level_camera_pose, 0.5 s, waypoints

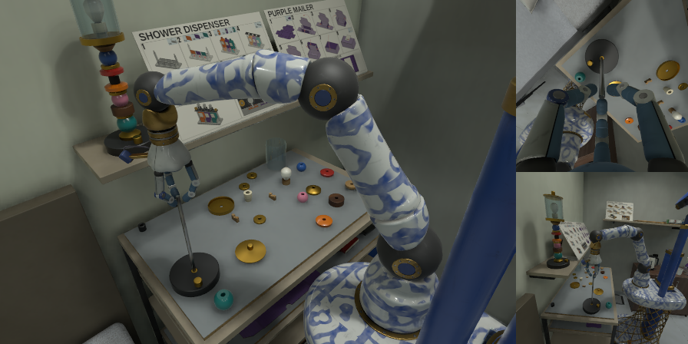R -207 447 606, 0 100 0, 45 0 89, 18, tips 0 -17 146, 14 8 146, -15 8 146. Base. Camera 734, -3 54 84, 100 5 0
R448612402500600500545500589018t500500500i500500500m500500500 B500500500

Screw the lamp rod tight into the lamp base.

R448612402500600500545500589007t500507500i495497500m503498500
